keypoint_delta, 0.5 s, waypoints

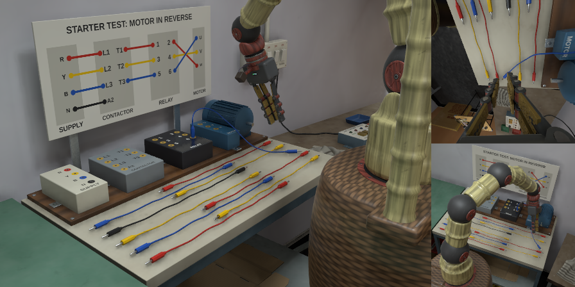R 183 425 1356, 35 94 2, -66 23 72, 19. Base. Camera 561, 0 35 93, 100 1 0

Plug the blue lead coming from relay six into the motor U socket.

R581530529414523486455505508 B500500500
